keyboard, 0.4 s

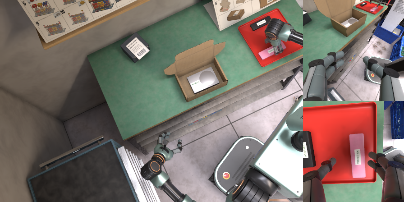R 425 1689 776, 18 98 10, 41 2 -91, 78, tips 0 -52 146, 12 44 147, -12 43 147. L -102 1594 272, 37 64 67, 87 0 -48, 46, tips 0 32 145, 12 -30 147, -12 -31 147. Base. Camera 2571, -12 95 28, 99 13 0

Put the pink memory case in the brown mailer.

R> d2 r2 s10 x22 thumb 0 11 0 index 0 -5 0 middle 0 -4 0
